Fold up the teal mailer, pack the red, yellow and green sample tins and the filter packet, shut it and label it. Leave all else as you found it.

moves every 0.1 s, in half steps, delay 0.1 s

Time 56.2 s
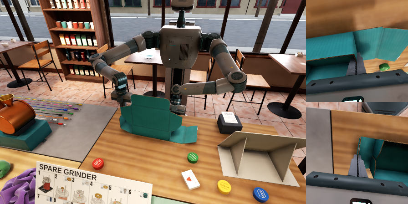C533 R448666466500600500596500473002e399597535 L525682441485584448596501473002e615602459

R548444487
R554454485
R554462485
R541476490
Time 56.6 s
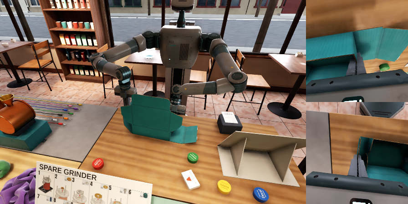C533 R456657464500600500596500473002e402594529 L525682441485584448596501473002e615603459

R518486497500500498512
R475490509499500494500
R436490519496500491511
R404492529495500487500
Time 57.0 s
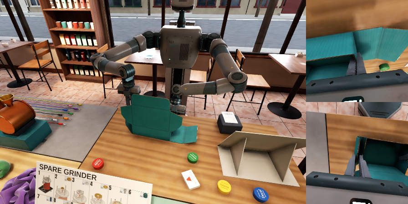C533 R459654463500600500596500473014e403594526 L525682441485584448596501473002e614603459

R390498534495500483495
R388512532494500479500
R396528530494500479489e455496603
R423554523e473506570
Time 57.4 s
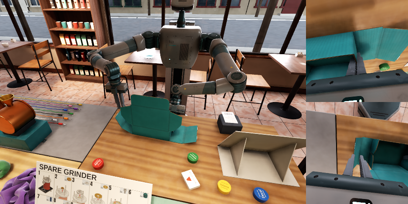C533 R442654468510599497596489473019e393592544 L524682441486584448596500473002e614602459

R450576514499500494495
R483590505500500498500
R506588499
R533560494
